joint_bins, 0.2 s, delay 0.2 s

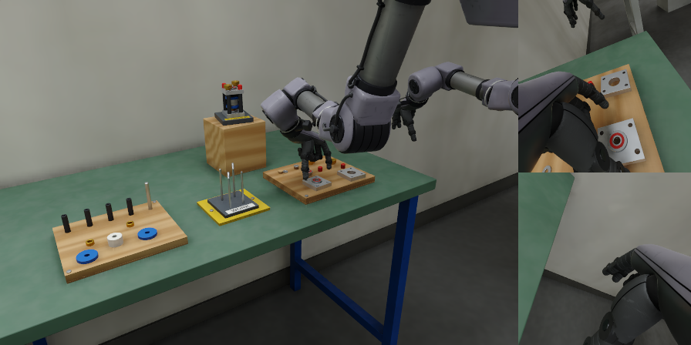R joints 20 0 75 163 55 -172, 612 -204 945, 4 -22 -98, 99 -12 7, 96, tips 15 -12 123, 26 105 124, 5 106 125, -16 106 122, -40 102 103. L joints 14 3 82 40 -86 -56, 471 179 917, -17 -9 -98, -50 87 1, 56, tips 15 3 125, 25 -94 126, 5 -43 74, -11 -40 66, -27 -37 59. Torso joints 644. Base. Camera -494 620 1365, 88 -25 -40, -28 -96 -3

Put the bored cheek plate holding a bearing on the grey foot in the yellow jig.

128 128 128 128 128 128 255 128 128 128 128 128 128 128 128 128 128 128 128 128 128 128 113 128 141 121 155 183 136 128 127 128 128 130 128 128 128 128 128 128 128 128 128 128 128 128 128 128
